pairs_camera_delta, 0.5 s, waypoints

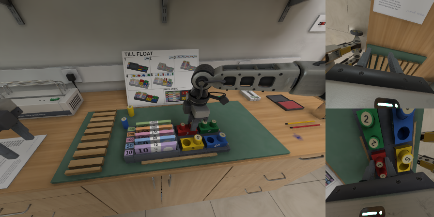R 120 66 481, 0 76 65, 12 64 -76, 29. L -399 102 327, 0 76 65, -12 -64 76, 48. Base. Camera 435, 0 -76 -65

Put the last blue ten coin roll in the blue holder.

R: position x=-13 y=-26 z=-19 rotation rx=+0.0 ry=+0.1 rz=+0.1 | base forward=+0 left=+0 turn_left=+0.0
